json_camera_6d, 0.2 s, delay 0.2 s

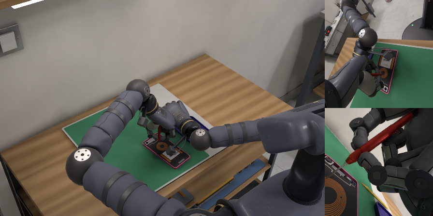R 8 22 1428, -27 -1 96, -50 -85 -15, 0, tips 35 65 102, 21 42 64, 5 40 64, -10 38 59, -22 38 55. L -13 106 1309, -22 69 69, -98 -12 -18, 0, tips 17 -36 107, 18 -57 108, 6 -45 63, -11 -43 56, -22 -42 51. Base. Camera 1796, 2 -75 -66
{"right": {"position": [0.008, 0.022, 1.428], "rotation": [-0.820, 0.525, -0.226, -0.504, -0.851, -0.147], "gripper": 0.000, "thumb": [0.035, 0.065, 0.102], "index": [0.021, 0.042, 0.064], "middle": [0.005, 0.040, 0.064], "ring": [-0.010, 0.038, 0.059], "little": [-0.022, 0.038, 0.055]}, "left": {"position": [-0.013, 0.106, 1.309], "rotation": [0.040, 0.715, -0.698, -0.976, -0.123, -0.182], "gripper": 0.000, "thumb": [0.017, -0.036, 0.107], "index": [0.018, -0.057, 0.108], "middle": [0.006, -0.045, 0.063], "ring": [-0.011, -0.043, 0.056], "little": [-0.022, -0.042, 0.051]}, "base": [0.000, 0.000, 0.000]}

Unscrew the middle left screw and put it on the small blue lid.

{"right": {"position": [0.004, 0.023, 1.428], "rotation": [-0.820, 0.525, -0.227, -0.504, -0.851, -0.148], "gripper": 0.000, "thumb": [0.034, 0.065, 0.102], "index": [0.021, 0.042, 0.065], "middle": [0.005, 0.040, 0.064], "ring": [-0.010, 0.038, 0.059], "little": [-0.022, 0.037, 0.055]}, "left": {"position": [-0.013, 0.108, 1.311], "rotation": [0.159, 0.708, -0.688, -0.962, -0.045, -0.269], "gripper": 0.000, "thumb": [0.017, -0.043, 0.104], "index": [0.019, -0.052, 0.105], "middle": [0.006, -0.045, 0.063], "ring": [-0.011, -0.043, 0.055], "little": [-0.021, -0.042, 0.051]}, "base": [0.000, 0.000, 0.000]}
